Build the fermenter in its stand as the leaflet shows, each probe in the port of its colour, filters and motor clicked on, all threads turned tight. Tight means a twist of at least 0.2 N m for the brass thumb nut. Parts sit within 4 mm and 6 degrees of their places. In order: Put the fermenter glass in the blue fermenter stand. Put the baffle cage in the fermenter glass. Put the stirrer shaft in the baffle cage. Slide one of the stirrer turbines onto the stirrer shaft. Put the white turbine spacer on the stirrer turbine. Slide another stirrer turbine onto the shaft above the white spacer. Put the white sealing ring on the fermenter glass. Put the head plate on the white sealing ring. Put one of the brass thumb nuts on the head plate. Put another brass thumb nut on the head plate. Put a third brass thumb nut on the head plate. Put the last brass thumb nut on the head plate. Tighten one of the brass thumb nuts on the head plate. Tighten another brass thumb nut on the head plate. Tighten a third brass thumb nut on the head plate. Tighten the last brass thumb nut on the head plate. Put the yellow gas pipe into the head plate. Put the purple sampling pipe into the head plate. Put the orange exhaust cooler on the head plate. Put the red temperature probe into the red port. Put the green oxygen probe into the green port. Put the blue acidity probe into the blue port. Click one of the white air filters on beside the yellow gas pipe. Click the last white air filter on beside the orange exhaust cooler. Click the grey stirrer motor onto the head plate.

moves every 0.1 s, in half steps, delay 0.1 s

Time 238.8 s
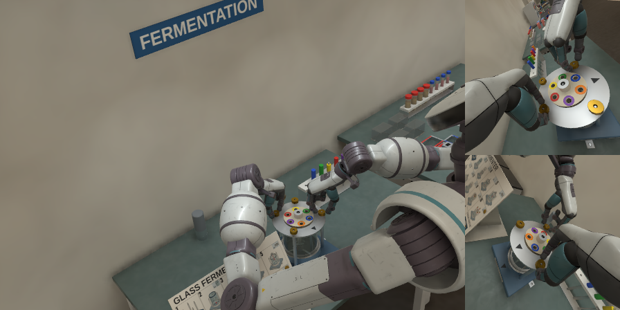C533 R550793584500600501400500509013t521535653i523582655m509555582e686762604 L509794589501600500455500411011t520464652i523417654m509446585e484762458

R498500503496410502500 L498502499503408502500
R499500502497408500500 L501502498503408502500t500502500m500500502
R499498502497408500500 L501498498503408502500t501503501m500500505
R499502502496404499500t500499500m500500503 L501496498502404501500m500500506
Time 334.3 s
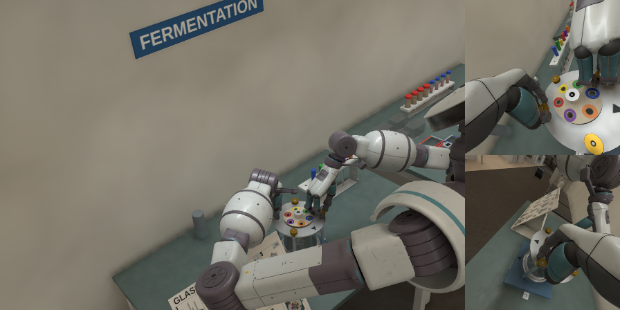C533 R550794584500600499416500446013t519542652i534576654m507574654e678768602 L509794588499600500489500401023t527463653i533416655m507421653e471738453

Lt496505501i500499500m502493501
R498498499 Lt497501501i500502500m502499501
Lt498499500
hold
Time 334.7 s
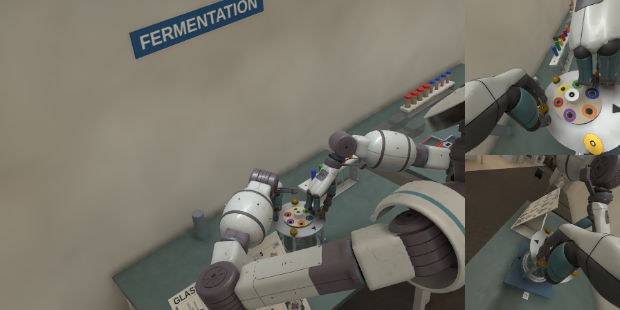C533 R550794584500600499416500446013t519542652i534576654m507574654e678768602 L509794588499600500489500401030t522467653i533416655m509416654e471738453

Lt499500500
hold
Rt515542479i495474489
L500500497
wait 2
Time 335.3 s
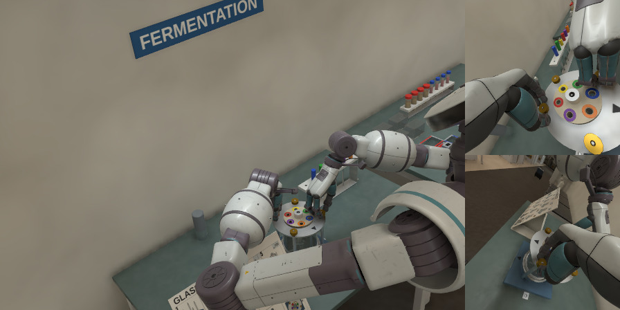C533 R550794584500600499416500446014t520541652i532577655m507574654e678768602 L509794588499600500490500401030t522468653i533417655m509417654e470738453

hold
Rt511533487i498480492m501486493
Rt504512497i499493498m501495498
Rt500499500i499500500m499500500
Ri499501500m499501500
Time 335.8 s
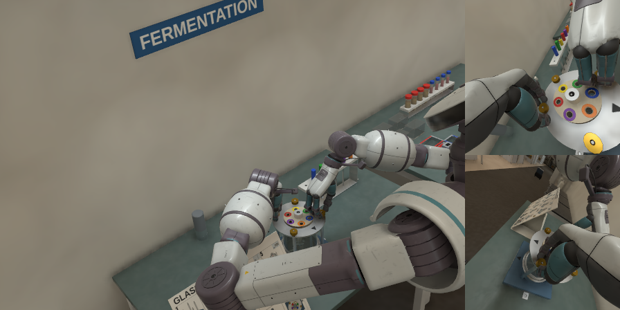C533 R550794584500600499416500446016t520539653i533578655m507574654e678768602 L509794588499600500490500401030t522468653i533417655m509417654e470738453

hold
Rt501501500i500500499m500501500
Rt501499500i500502500m500503500
Rt501494500i500506500m501508500
Rt502493500i501507500m501509500
